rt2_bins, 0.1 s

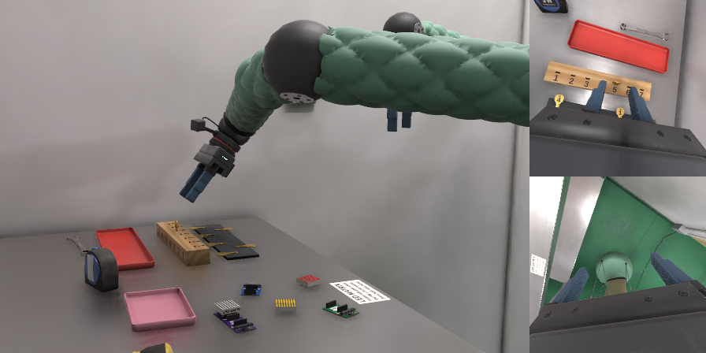R 612 -193 261, 0 0 -100, 0 -100 0, 110. L 999 100 113, 39 48 -79, 77 -64 0, 40. Camera 237 1198 362, 46 -88 -16, -89 -46 0

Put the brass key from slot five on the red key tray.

0 128 128 128 128 128 128 0 128 128 124 128 128 128 162
